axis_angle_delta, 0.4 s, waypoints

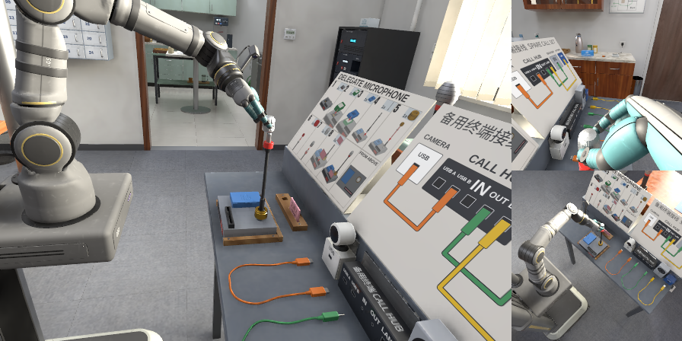R 501 -27 1086, 67 -13 -73, -19 -98 0, 11, tips 13 22 104, 13 53 105, 6 38 53. Base. Camera 331 -649 1266, 22 88 -42, 98 -20 8

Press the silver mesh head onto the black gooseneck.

position: 0.4 -0.1 -0.8; rotation: -0.39 -0.79 0.48 0.1; gripper: 0.0; thumb: 0.3 2.8 -1.1; index: 0.5 -2.7 -1.3; middle: 0.0 0.0 0.0
